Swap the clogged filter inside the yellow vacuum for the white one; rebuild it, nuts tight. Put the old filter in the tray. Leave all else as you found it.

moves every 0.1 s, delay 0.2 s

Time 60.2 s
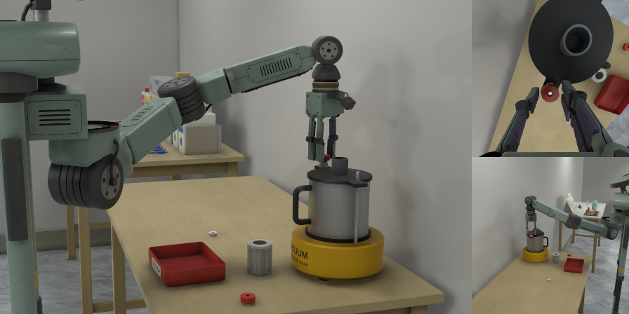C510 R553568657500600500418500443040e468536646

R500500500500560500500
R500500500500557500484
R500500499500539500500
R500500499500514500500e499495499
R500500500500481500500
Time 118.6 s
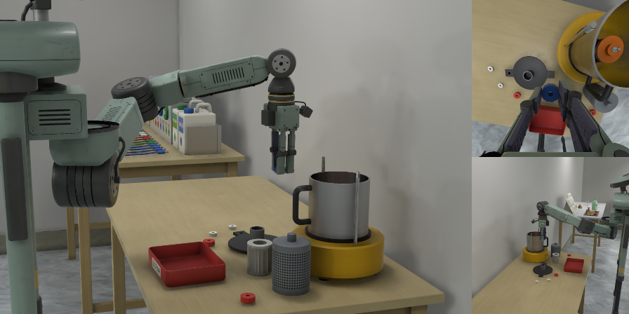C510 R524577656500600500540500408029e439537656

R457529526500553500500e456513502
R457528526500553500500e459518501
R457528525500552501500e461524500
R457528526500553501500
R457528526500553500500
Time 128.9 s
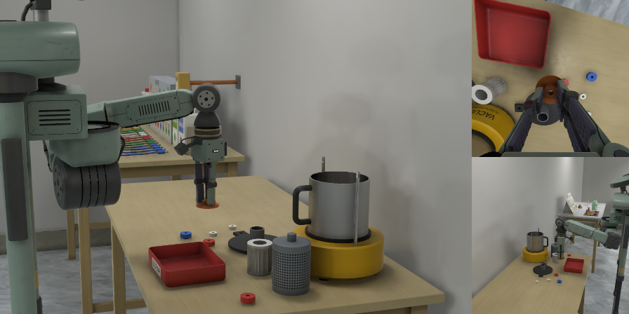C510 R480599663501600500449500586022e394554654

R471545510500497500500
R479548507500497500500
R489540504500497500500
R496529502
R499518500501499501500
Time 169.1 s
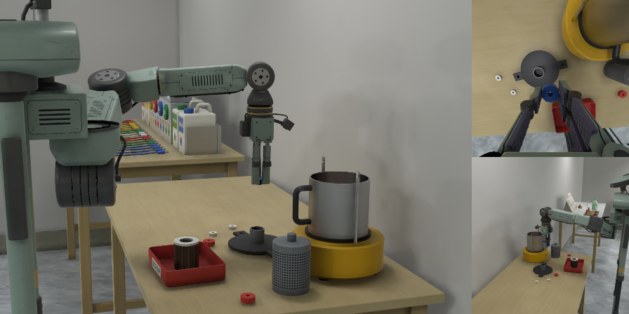C510 R516583662499600500529500404029e425532655

R542472474501447500500e543488488
R543472474500446500500e546490486
R542473475500447500500e545490482
R542474475500448499500e544488478
R542479474501450499500e543490476
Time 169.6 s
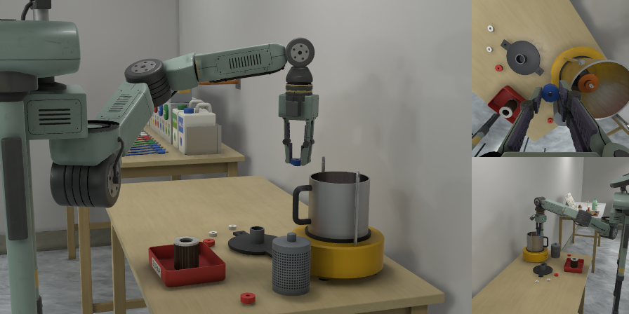C510 R538568648499600500595500468029e448527650

R540488475501452500500e542499479
R532508481500456500500e531507488
R523527487500459499500
R512539494500468499500
R504541497500478500500
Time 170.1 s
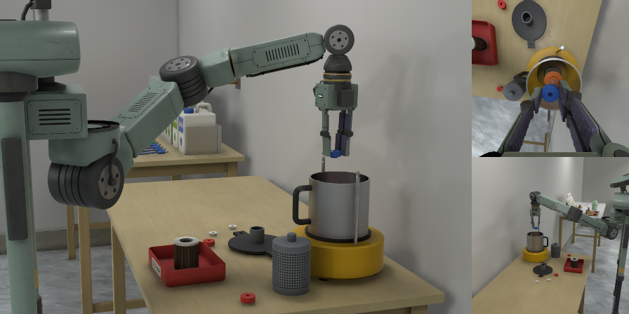C510 R558564636499600500587501550029e470525639

R500533500500488500500
R500523500
R500511500
R500503500
hold
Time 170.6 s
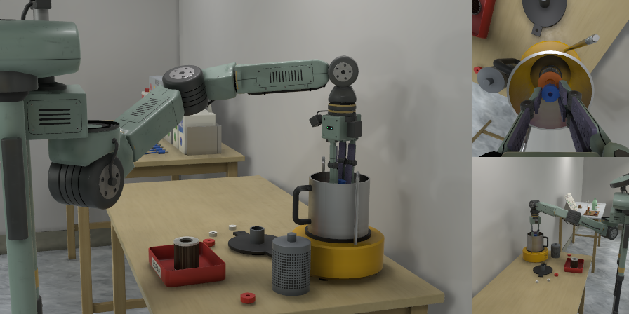C510 R560580635500600500570500572029e470530642

hold
R500500500
R500501500
R500503500
R500504500
R500505500
R500505500
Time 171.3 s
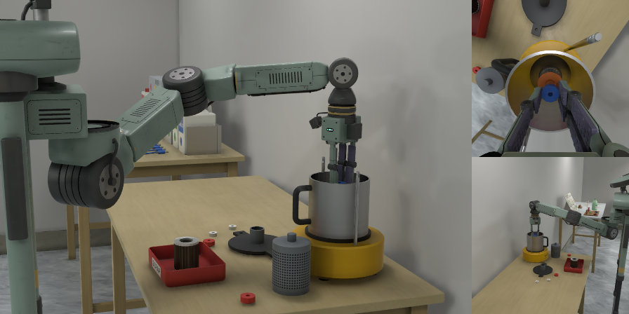C510 R560581635500600500570500571029e470530642

R500505500
R500505501
R500505500
R500505500
R500505500
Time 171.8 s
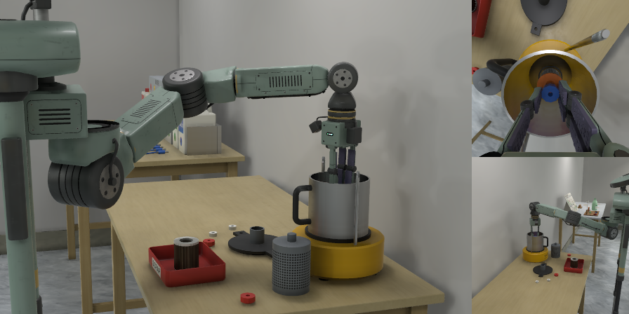C510 R560583635500600500570500571029e470531643

hold
hold
R500501500500525500500
R500502500500550500500
R500502500500562500500
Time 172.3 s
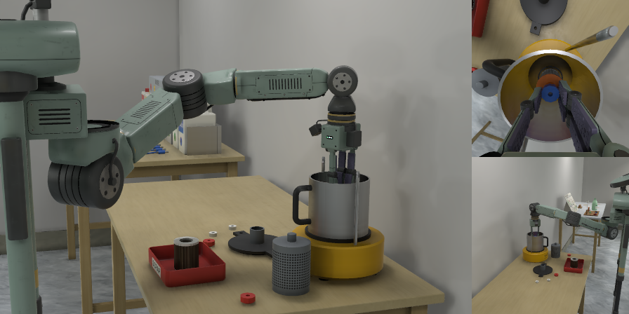C510 R560585635500600500570500571029e470532643

R500502500499562500500
R500502500499562500500
R500502500500563500500
R500502500500564500500
R500502500500565500500
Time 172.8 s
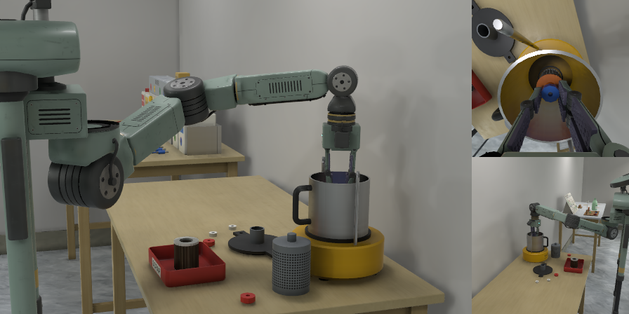C510 R560585635500600500598500480029e471537645

R500502500500563500500
R500502500500563500500
R500502500500563500500
R500502500500564500500
R500502500500564500500
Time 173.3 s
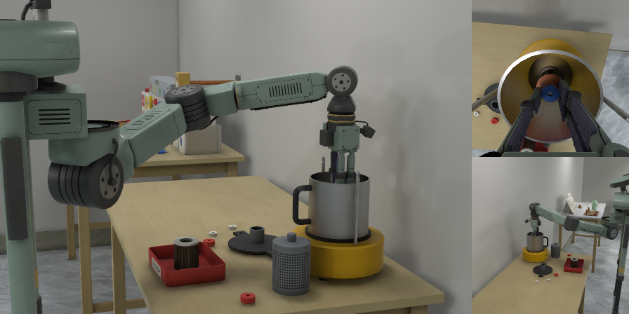C510 R560585635500600500526500403029e471541646

R500502500500565501500
R500502501500563501500
R500502501500564500500e500500500
R500502501500564500500
R500502501500564500500
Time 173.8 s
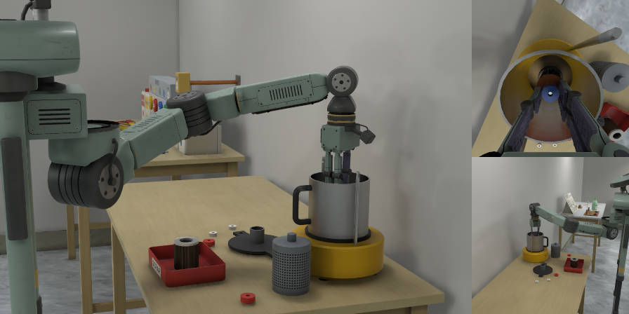C510 R560585635500600500424500435029e472544646

R500502501500564500500
R500502500500565500500
R500502500500565500500e498496500
R500502501500560500500e498492499
R500502501500539500500
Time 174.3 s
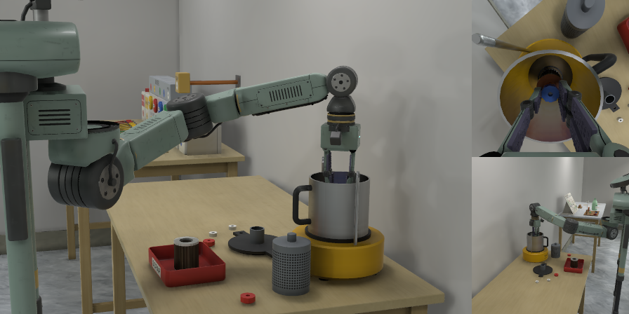C510 R560585635500600500408500540029e472546647

hold
R500502500500503500500
hold
R500502500500499500511
R500501501500494500500
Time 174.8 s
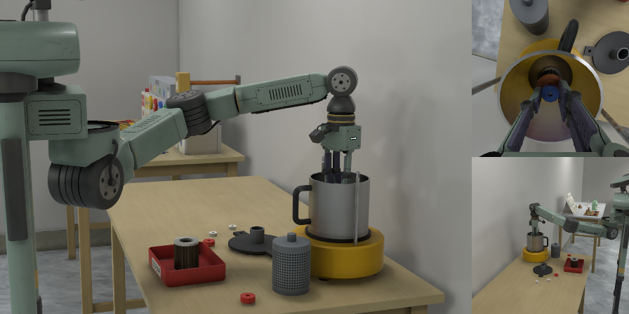C510 R560585635500600500445500583029e472544646

R500501501500485500500
R500499500500467500500
R500499499500451500500
R500500500500440500500
R500500500500439500500
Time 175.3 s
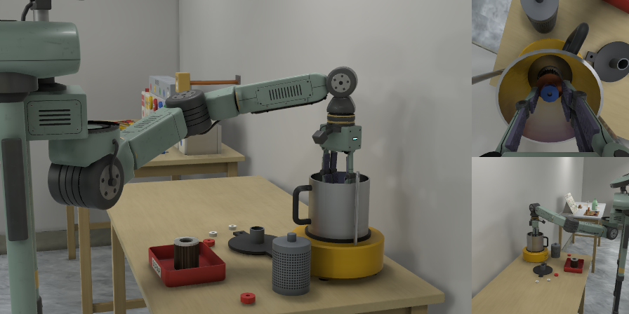C510 R559585635500600500428500569040e472543646

R500499500500440500500
R500499500500440500500
R500500500500439500500
R500500500500438500500
R500500500500439500500
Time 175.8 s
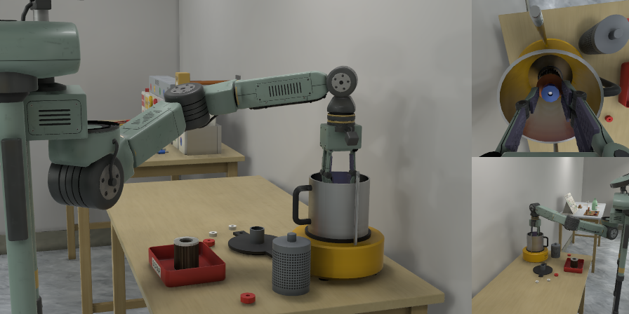C510 R560585635500600500405500470040e471539645

R500500500500438500500
R500500500500438500500
R500500500500439500500
R500500500500439500500e499495498
R500500500500438500500e500497499
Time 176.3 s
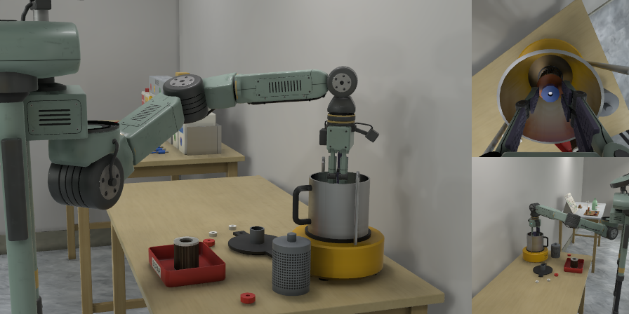C510 R560585635500600500493500400040e470533644

R500500500500440500500
R500500500500439500500e500501501
R500500500500438500500
R500501500500439500500e500500500
R500499500500439500500e500503501
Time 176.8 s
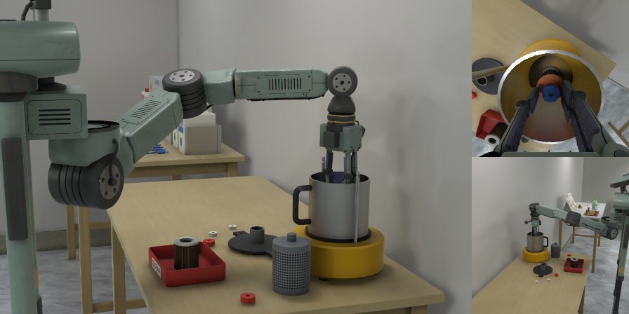C510 R560585635500600500579500439040e470532643

R500500500500439500500
R500500501500439500500
R500500500500441500484e501500500
R500500499500460500500e501507503
R500501500500486500500
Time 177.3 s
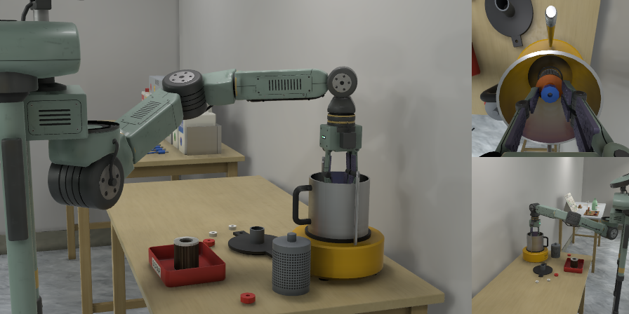C510 R560585636500600500591500541040e470532643

R500500500500520500500
R500499500500547500500
R500500500500560500500
R500500500500563500500
R500500500500563500500
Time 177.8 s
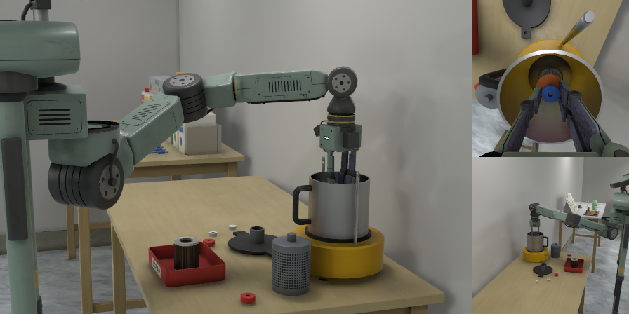C510 R559585635500600500589500545030e470535644

R500500500500563500500
R500500499500563500500
R500500499500562500500
R499500499500564500500
R499500499500563500500
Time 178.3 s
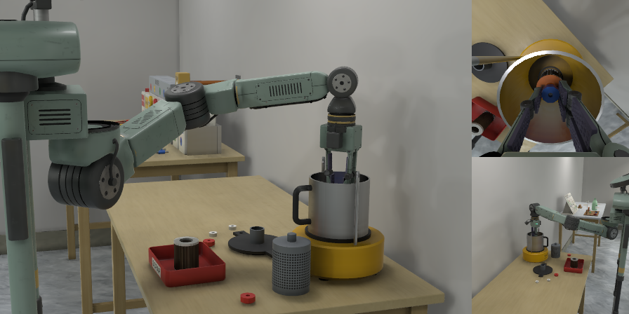C510 R560585636500600500580500440029e471539646

R499500500499562500500
R499500500499563501500
R499500500500563501500
R499500500500562500500
R499500500500562500500e500500500
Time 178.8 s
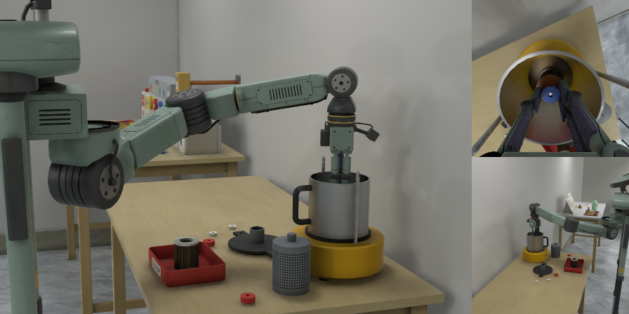C510 R560585635500600500479500402029e472543646

R499500501500563500500
R499500501500564500500
R499500501500562500500
R499500501501563500500
R500500501501562500500e499494499
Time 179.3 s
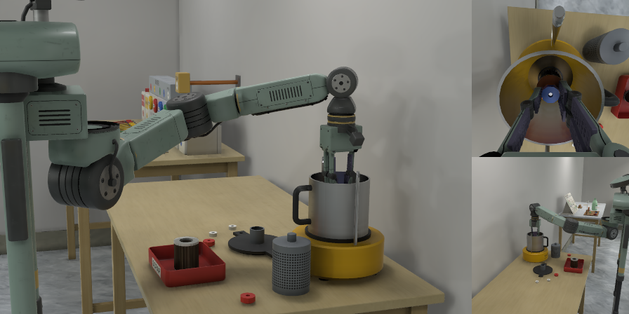C510 R560586635500600500403500475029e472545647

R500500501500563500500e499489498
R500500502500559500500
R500500502500539500500
R501500501501516500500
R501500501
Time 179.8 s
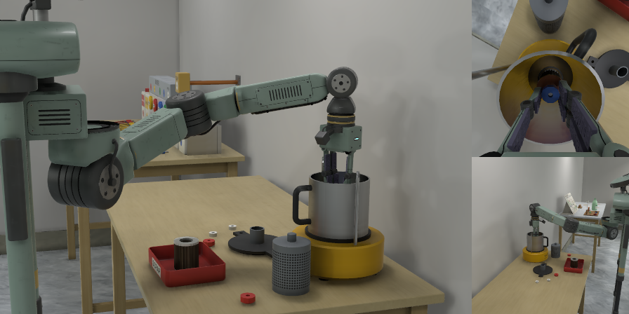C510 R559586635500600500434500575029e472544646

hold
R500500500500500500500
hold
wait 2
R501500501500493500511
R501500501500485500500
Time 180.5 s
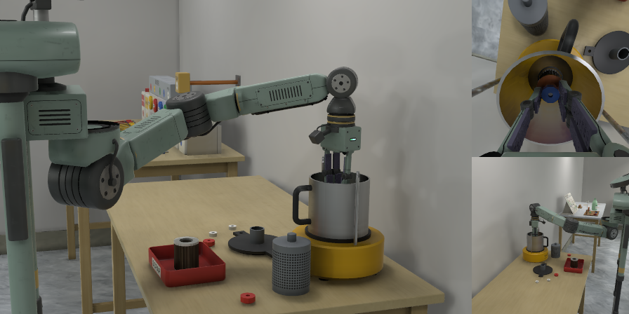C510 R559586635500600500445500584029e472544647

R500500501500467500500
R500500500500450500500
R500500500500440500500
R500500500500438500500
R500499500500439500500
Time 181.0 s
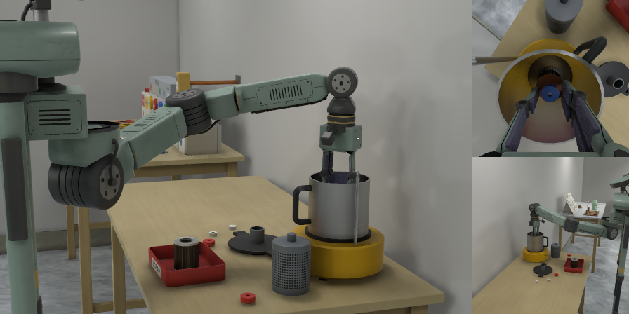C510 R560586635500600500410500543040e472543646

R500499500500439500500
R500500500500439500500
R500501500500438500500
R500500500500439500500
R500500500500439500500
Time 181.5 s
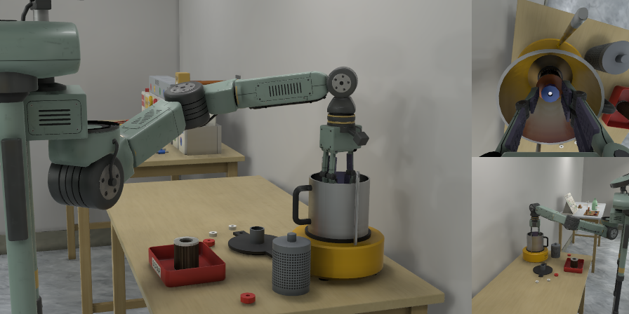C510 R560586635500600500420500441040e471539645

R500499500500438500500
R500500500500439500500
R500500500500440500500
R500500500500440500500e500498499
R500500500500439500500
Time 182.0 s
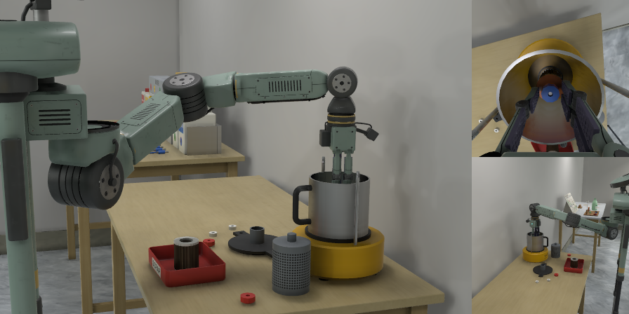C510 R560586635500600500515500401040e470534644

R500500500500439500500e500497499
R500499500500439500500e501502501
R500500500500438500500
R500501501500439500500e500498499
R500500500500440500500e500502501
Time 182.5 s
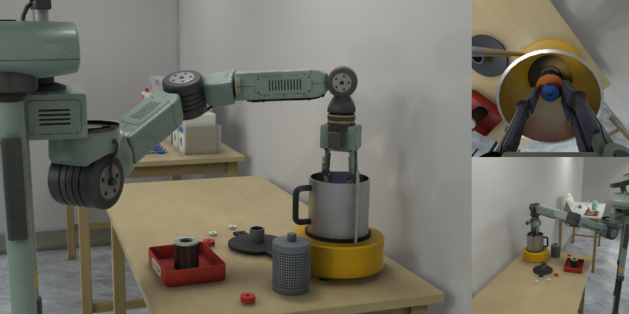C510 R560585635500600500595500468040e470533643

R500499499500439500500
R499500500500443500484
R500500500500461500500
R500500500500486500500
R500500500500519500500
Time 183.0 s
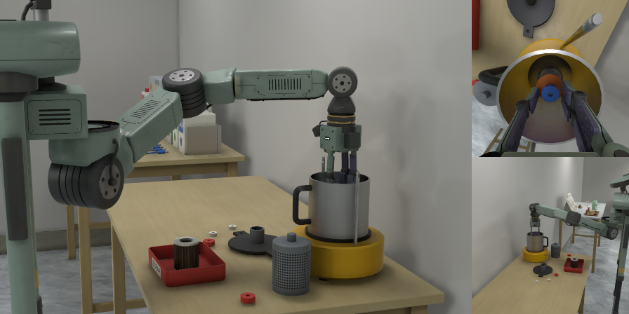C510 R559585635500600500576500565039e470531643

R500500501500547500500
R500500501500561500500
R500500501500562500500
R500500500500563500500
R501500500500563500500
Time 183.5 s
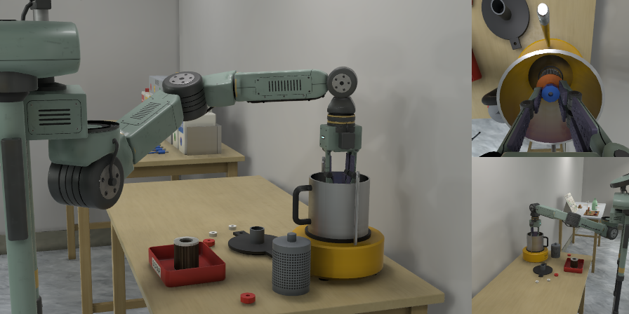C510 R559585635500600500600500502029e470534644

R501500500500563500500
R500500500500563500500
R500500500500564500500
R500500500500563500500
R500500500500562500500
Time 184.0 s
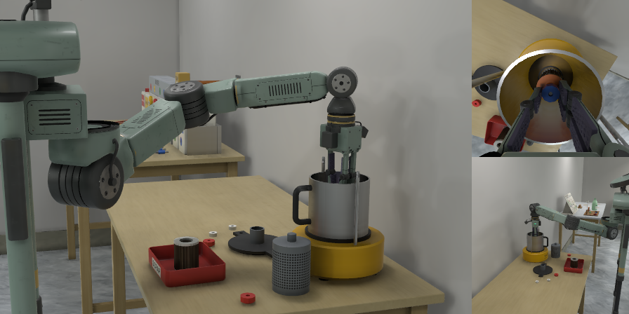C510 R560586635500600500554500416029e471538645

R500500500500564500500
R500500500500563500500
R500500500500562500500
R500500500500563501500
R500500500500564501500
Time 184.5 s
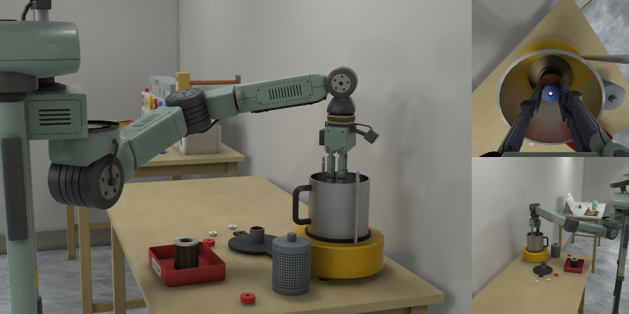C510 R560586635500600500449500414029e472543646

R500500500500563500500e499499500
R499500500500563500500
R499500500500562500500
R499500500500563500500
R499500500500563500500
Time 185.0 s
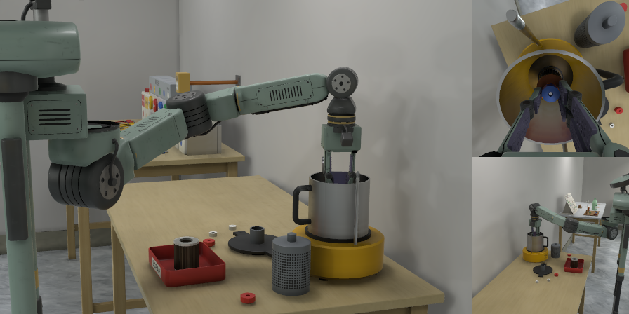C510 R560586635500600500400500509029e472544647

R500500500500559500500e499494499
R500500501500538500500
R500500501500515500500
hold
hold
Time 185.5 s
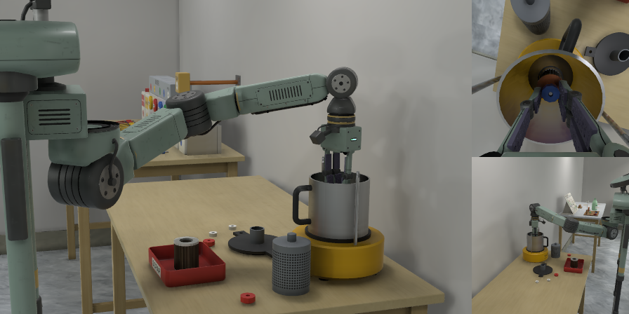C510 R560586635500600500445500583029e472544646

R500500501500494500510
R500500501500485500500
R500500500500467500500
R500500499500450500500e498491498
R500500499500440500500
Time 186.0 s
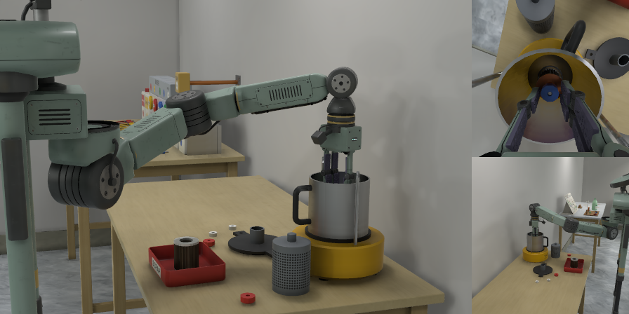C510 R560586636500600500428500569039e472543646

R500500500500438500500
R500500500500439500500
R500500501500438500500
R500500500500439500500
R500500500500439500500
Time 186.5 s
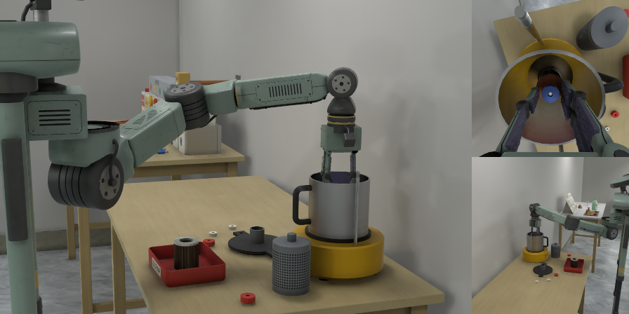C510 R560586635500600500402500480040e471539645

R500500500500439500500
R500499500500440500500
R500500500500438500500
R500500500500439500500e499494498
R500500500500439500500e499499500
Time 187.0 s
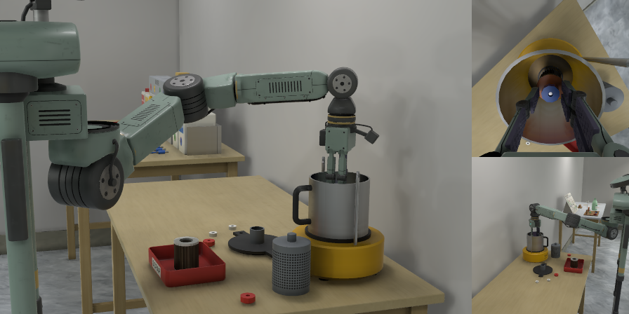C510 R560586635500600500472500404040e470535644

R499500500500439500500
R500500500500439500500e499501501
R500500500500439500500e500502501
R500500500500439500500
R500500500500439500500e500501500
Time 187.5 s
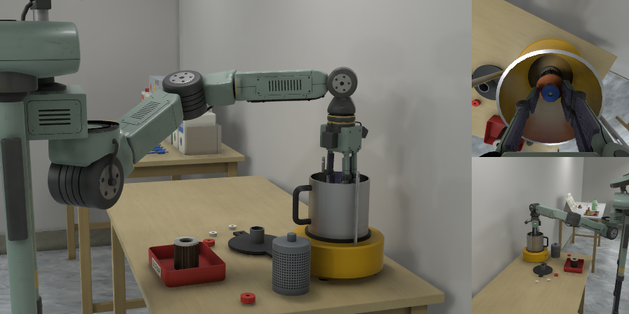C510 R560586635500600500572500431040e470533643

R500499500500440500500
R500501500500439500500e500498499
R500500500500438500500e501502501
R500500499500441500460
R500500500500461500500
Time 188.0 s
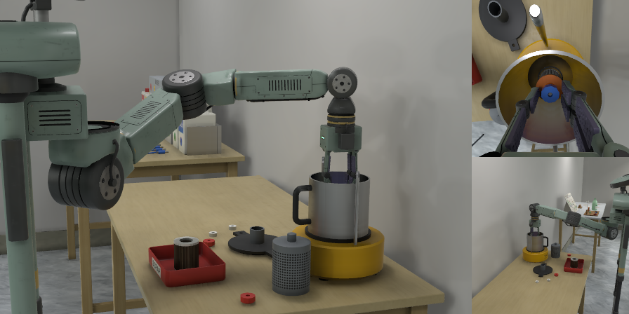C510 R560586635500600500595500531040e470532643

R500500500500482500500
R500500500
hold
hold
hold
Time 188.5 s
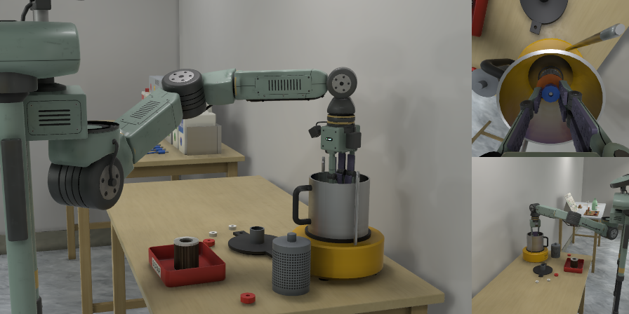C510 R559586635500600500570500571030e470532643

hold
R500500501500523500500
R500500501500546500500
R501500501500558500500
R501500500500559500500
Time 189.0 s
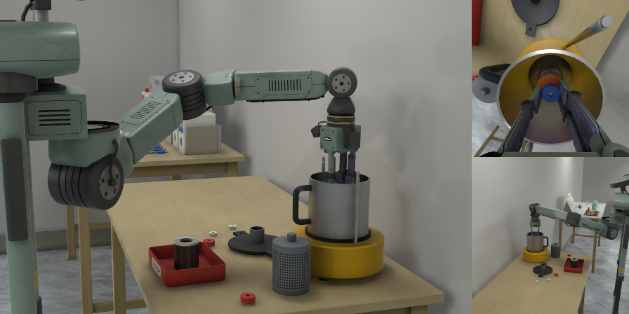C510 R559586635500600500583500556029e470533643

R501500500500560500500
R501500500500559500500
R501500500500559500500
R501500500500558500500
R501500500500560500500
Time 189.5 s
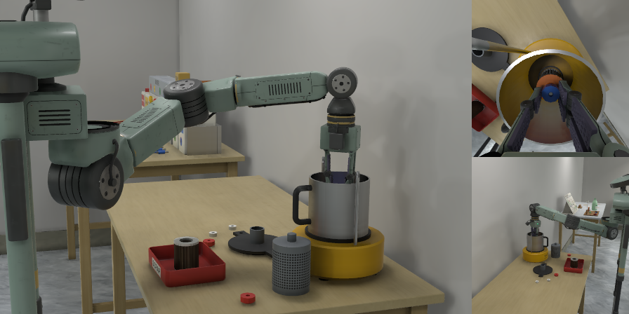C510 R559586635500600500590500457029e471537645

R500500500500559500500
R500500500500559500500
R500500499500559500500
R500500499500559500500
R500500499500559500500
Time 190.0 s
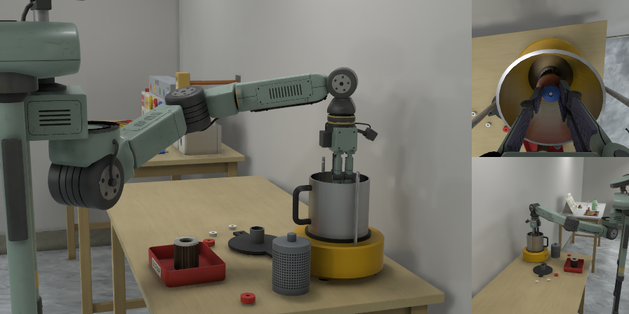C510 R560586635500600500507500400029e471541646

R500500499500558500500
R500500500500560500500
R499500500500560500500e500498500
R499500500500559500500
R499500500500559500500
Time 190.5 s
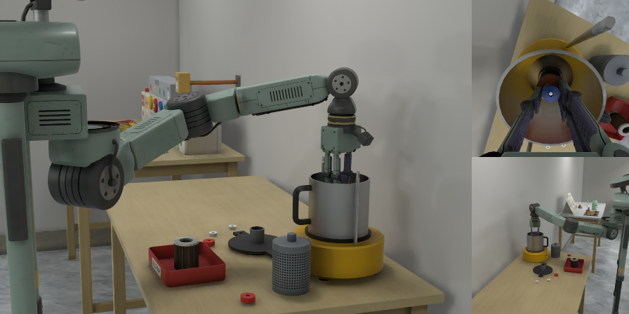C510 R560586635500600500417500444029e472545646

R499500500500558500500
R499500500500559500500
R499500500500560500500e501500500
R499500500500560500500e499492499
R499500501500557500500
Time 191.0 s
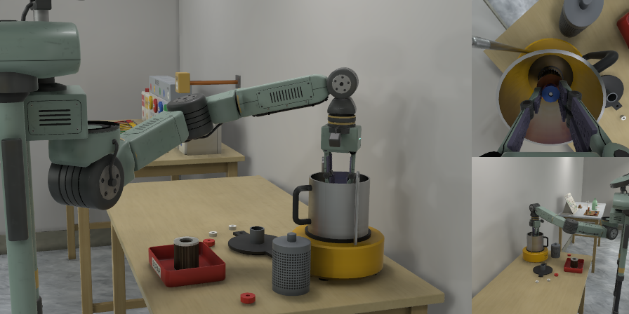C510 R560586635500600500410500543029e473546647

R499500501500544500500
R500500500500498500500
hold
hold
hold
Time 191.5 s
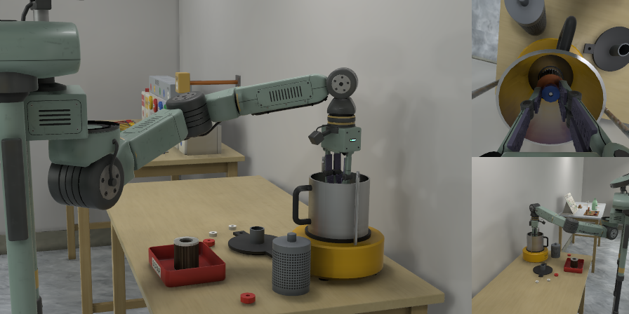C510 R560586635500600500443500582029e472544647

hold
R500500500500499500515
hold
hold
hold
hold
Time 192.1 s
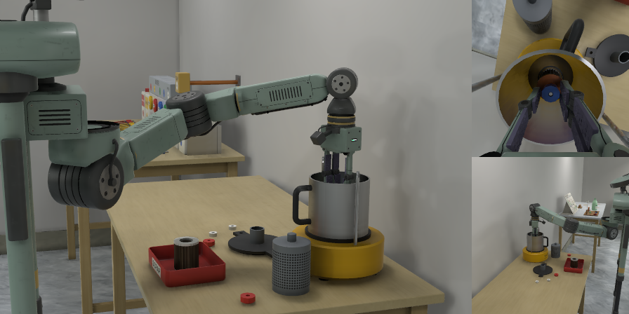C510 R560586635500600500441500581038e472544647

hold
R500494500
R500486500
R500474500
R499467499
R497468497500501501500
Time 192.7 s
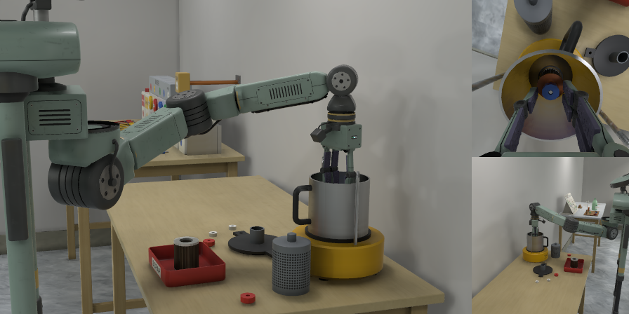C510 R560583635500600500441500580044e472543646

R492477492500503501493
R484488481500505500500
R475495471500506500500
R468499464500507500500
R466500461500508500500
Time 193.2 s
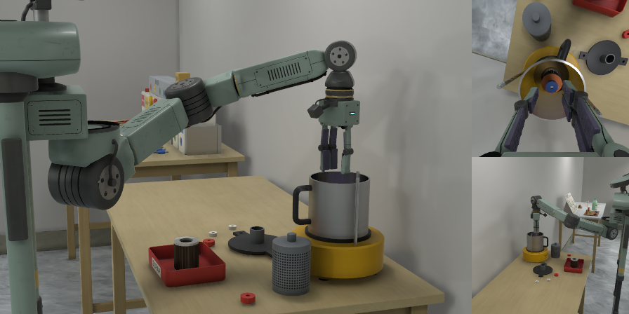C510 R555570630500600500445500583037e469536645

R464504459499508501500
R465509460499508501500
R468519463499508501500
R472530468499508501500
R480539477499508501500
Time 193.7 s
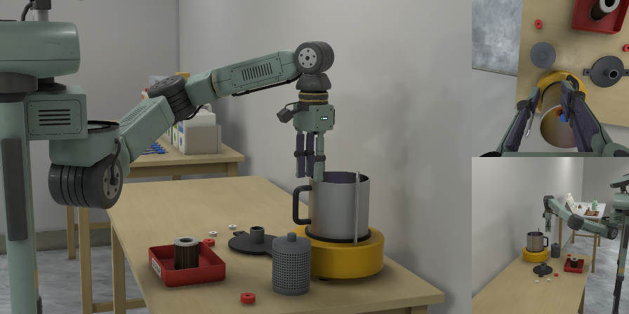C510 R540572612500600501455500589037e461536649

R488542486499507500500
R495533493499505500500
R498522497500504501500
R499510499
hold
